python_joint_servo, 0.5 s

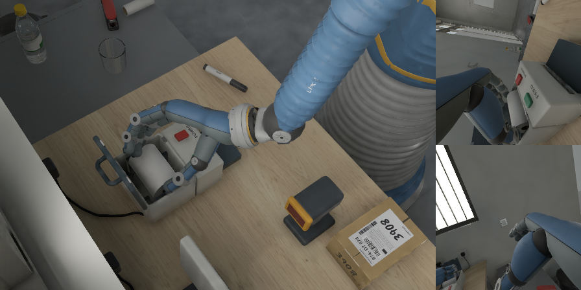R joints 138 45 36 113 79 -8 -89, 696 -74 423, 3 82 -58, 96 14 24, 154, tips 26 -17 196, 37 167 199, 7 168 200, -22 168 194. L joints 136 32 -24 114 -42 50 -52, 677 639 122, 55 53 -65, -74 67 -9, 87, tips 27 -16 198, 37 -140 200, 7 -118 198, -22 -124 194. Torso joints 366. Camera 523 1164 1157, 2 -50 -87, -99 -15 6
right.servo_j([2.416, 0.785, 0.630, 1.964, 1.376, -0.134, -1.560])
right.gripper.move(0.154)
right.move_thumb(0.026, -0.017, 0.196)
right.move_index(0.037, 0.167, 0.199)
right.move_middle(0.007, 0.168, 0.200)
right.move_ring(-0.022, 0.168, 0.194)
left.servo_j([2.376, 0.557, -0.416, 1.988, -0.734, 0.864, -0.903])
left.gripper.move(0.087)
left.move_thumb(0.027, -0.016, 0.198)
left.move_index(0.037, -0.140, 0.200)
left.move_middle(0.007, -0.118, 0.198)
left.move_ring(-0.022, -0.124, 0.194)
torso.move(0.366)

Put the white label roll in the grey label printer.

right.servo_j([2.414, 0.784, 0.631, 1.963, 1.377, -0.134, -1.561])
left.servo_j([2.379, 0.557, -0.417, 1.988, -0.736, 0.861, -0.900])
left.gripper.move(0.102)
left.move_thumb(0.027, -0.008, 0.198)
left.move_index(0.038, -0.149, 0.200)
left.move_middle(0.007, -0.132, 0.199)
left.move_ring(-0.022, -0.137, 0.194)
